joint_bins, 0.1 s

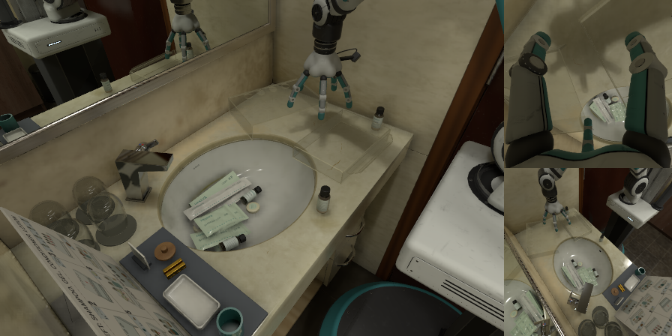R joints 22 30 101 0 49 -112, 563 -203 909, 0 0 -100, 0 100 0, 158, tips 0 -90 147, 85 -28 147, 53 73 147, -53 73 147, -85 -28 147. Torso joints 643. Base. Camera 149 565 1416, 50 -54 -68, -76 -65 -4

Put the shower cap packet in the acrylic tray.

122 126 132 126 125 131 246 128 131 128 125 129 128 126 126 128 130 126 128 131 129 128 128 128 128 128
